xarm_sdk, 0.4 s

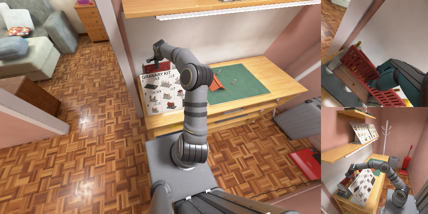R 648 -9 211, -4 -8 -100, 100 -3 -4, 0, tips 13 33 105, 19 46 105, 3 46 105. Base. Head -15 58. Camera 7 141 716, 51 -14 -85, -26 -97 0
arm.set_servo_cartesian([647.6, -8.8, 211.4, -177.8, 4.8, 88.6])
arm.set_gripper_position(2)
arm.move_thumb(13.2, 33.0, 104.6)
arm.move_index(18.8, 45.7, 105.3)
arm.move_middle(3.0, 45.9, 105.1)
base.move(0.0, 0.0, 0.0)
head.move(-15.0, 57.9)

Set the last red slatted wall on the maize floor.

arm.set_servo_cartesian([646.8, -6.2, 204.9, -178.1, 3.8, 89.4])
arm.set_gripper_position(0)
arm.move_thumb(14.9, 46.1, 99.7)
arm.move_index(17.1, 37.1, 101.8)
arm.move_middle(3.5, 40.6, 102.5)
